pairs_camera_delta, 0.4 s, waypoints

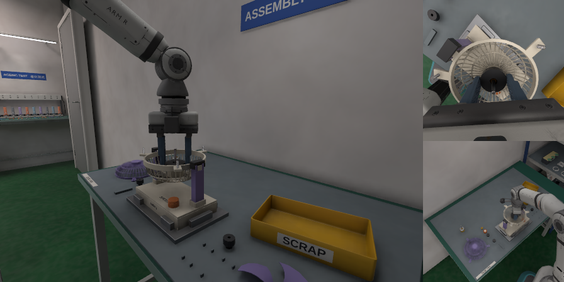R -89 50 512, -1 98 18, 100 0 3, 49. Base. Camera 275, 1 -98 -19

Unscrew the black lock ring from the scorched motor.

position x=+0 y=+0 z=+1 rotation rx=+0.9 ry=-56.2 rz=-10.3 grip=-10
